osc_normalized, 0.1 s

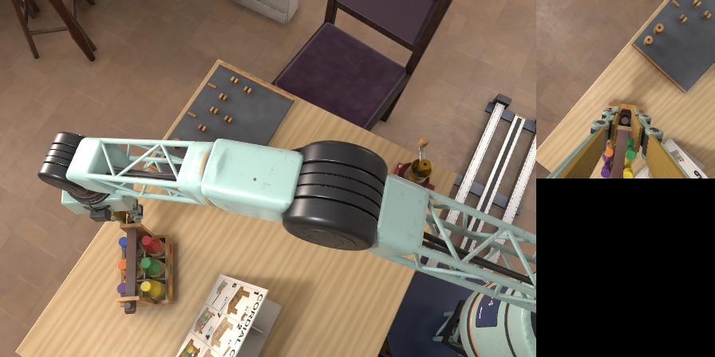R 1024 293 214, 0 1 -100, -82 -57 0, 25. Base. Camera 585 357 1276, 17 -28 -94, -86 -51 0

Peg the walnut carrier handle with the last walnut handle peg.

[0.001, 0.000, 0.055, 0.000, 0.000, 0.000, 0.72, 0.000, 0.000, 0.000]
